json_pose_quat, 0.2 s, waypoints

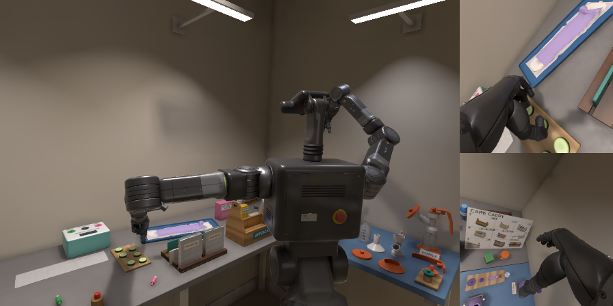R 480 -292 563, 0 0 -100, 100 0 0, 96, tips 15 -12 123, 21 106 124, 4 106 125, -13 107 122, -28 104 102. L 277 612 65, -4 -2 -100, -99 -14 4, 28, tips 16 -18 106, 16 -76 107, 6 -44 74, -10 -40 66, -21 -39 60. Base. Camera -797 386 597, 98 -13 -13, -13 -99 3
{"right": {"position": [0.480, -0.292, 0.563], "rotation": [0.002, -0.707, -0.707, 0.000], "gripper": 0.096, "thumb": [0.015, -0.012, 0.123], "index": [0.021, 0.106, 0.124], "middle": [0.004, 0.106, 0.125], "ring": [-0.013, 0.107, 0.122], "little": [-0.028, 0.104, 0.102]}, "left": {"position": [0.277, 0.612, 0.065], "rotation": [0.021, 0.754, -0.657, -0.009], "gripper": 0.028, "thumb": [0.016, -0.018, 0.106], "index": [0.016, -0.076, 0.107], "middle": [0.006, -0.044, 0.074], "ring": [-0.010, -0.040, 0.066], "little": [-0.021, -0.039, 0.060]}, "base": [0.000, 0.000, 0.000]}

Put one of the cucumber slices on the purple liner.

{"right": {"rotation": [0.001, -0.707, -0.707, 0.000]}, "left": {"position": [0.245, 0.614, 0.055], "rotation": [0.011, 0.691, -0.723, -0.003], "thumb": [0.016, -0.017, 0.106], "middle": [0.006, -0.044, 0.075], "little": [-0.021, -0.040, 0.060]}}
